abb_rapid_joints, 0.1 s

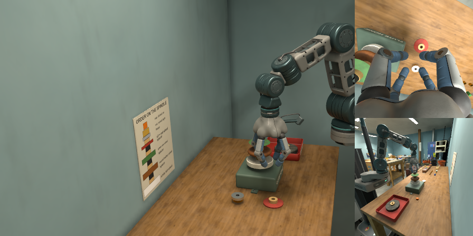R joints -18 -28 8 113 0 59 -19, 450 296 155, 0 0 -100, 42 91 0, 45, tips 0 -32 157, 32 0 157, 0 32 157, -32 0 158. Torso joints 590. Base. Camera 217 1485 724, 41 -86 -32, -91 -41 -8
MoveAbsJ [-18.5,-28.2,8.4,112.9,0.4,58.8,-18.9], vmax, fine, tool0;
g_MoveTo 44.7;
Set_thumb [0.0,-31.9,157.4];
Set_index [31.7,0.0,157.2];
Set_middle [0.0,31.8,157.4];
Set_ring [-31.8,0.0,157.5];
Set_torso [589.6];
Set_base [0.0,0.0,0.0];

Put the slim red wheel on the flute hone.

MoveAbsJ [-20.2,-28.7,14.2,115.9,0.0,49.7,-16.3], vmax, fine, tool0;
g_MoveTo 44.8;
Set_thumb [0.0,-32.8,156.7];
Set_index [31.5,0.0,157.1];
Set_middle [0.0,31.6,157.6];
Set_ring [-32.2,0.0,156.9];
